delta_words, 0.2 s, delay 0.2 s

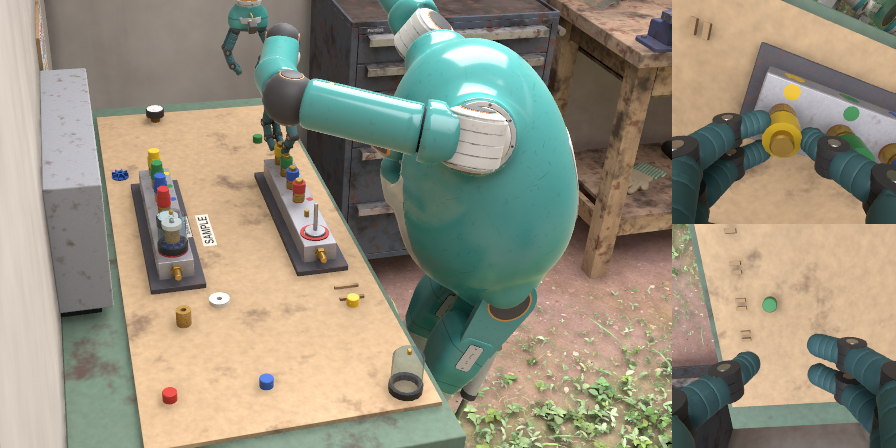R -166 772 1952, -1 100 0, -96 0 -27, 32, tips 0 -25 145, 12 24 146, -12 24 147. L -80 870 1750, 0 100 0, 55 0 -83, 18, tips 0 18 145, 12 -17 146, -12 -16 147. Base. Camera 973, 2 52 85, 100 -5 0

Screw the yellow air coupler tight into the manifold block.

R right 0 open 1t500499500i500500500m500500500 L right 1 up 6 away 1 ccw 30 open 7t500504500i500496500m500496500 B500500500
